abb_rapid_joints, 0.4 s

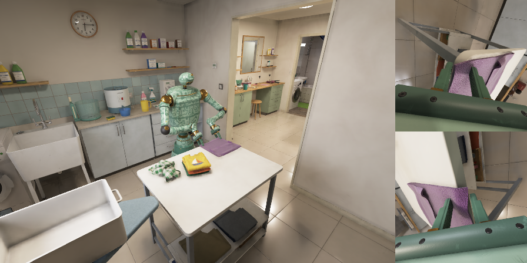R joints 49 29 -87 114 32 -103 29, 450 -85 800, 69 -1 -73, -73 -1 -69, 35. L joints 45 42 -81 120 27 -92 21, 450 155 800, 68 -1 -73, 73 1 68, 34. Torso joints 317. Base. Camera 1679 -1094 1637, -72 56 -40, 62 78 -2
T_ROB_R: MoveAbsJ [49.1,28.9,-86.8,113.8,31.6,-103.2,29.2], vmax, fine, tool0;
T_ROB_R: g_MoveTo 34.6;
T_ROB_L: MoveAbsJ [45.1,42.2,-81.5,119.8,27.2,-91.5,21.3], vmax, fine, tool0;
T_ROB_L: g_MoveTo 34.4;
Set_torso [317.1];
Set_base [0.0,0.0,0.0];

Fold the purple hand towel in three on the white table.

T_ROB_R: MoveAbsJ [50.1,29.3,-86.7,115.7,34.7,-105.1,29.5], vmax, fine, tool0;
T_ROB_R: g_MoveTo 19.2;
T_ROB_L: MoveAbsJ [45.2,42.9,-80.8,121.8,28.8,-93.0,21.4], vmax, fine, tool0;
T_ROB_L: g_MoveTo 18.8;
Set_base [-0.1,0.0,0.0];
